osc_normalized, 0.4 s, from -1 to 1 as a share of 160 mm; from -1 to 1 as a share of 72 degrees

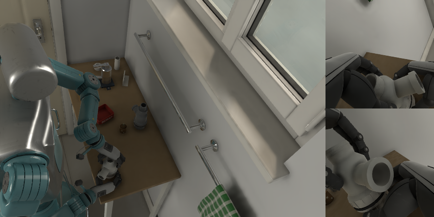R 338 -59 780, 35 88 -31, 93 -37 0, 52, tips 16 12 124, 21 78 125, 4 79 126. L 338 -56 860, 0 0 -100, -92 40 0, 56, tips 16 -11 124, 21 -83 126, 4 -81 125. Base. Camera 184 -605 1949, 34 56 -76, 93 -31 19

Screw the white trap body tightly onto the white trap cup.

[0.000, 0.000, 0.000, 0.000, 0.000, 0.000, 0.24, 0.000, 0.000, 0.000, 0.000, 0.000, 0.000, 0.000, 0.000, 0.000, -0.014, 0.000, -0.007, -0.001, 0.003, -0.434, 0.08, 0.004, -0.071, -0.009, 0.000, 0.047, -0.006, 0.004, 0.012, -0.002, 0.000, 0.000, 0.000]
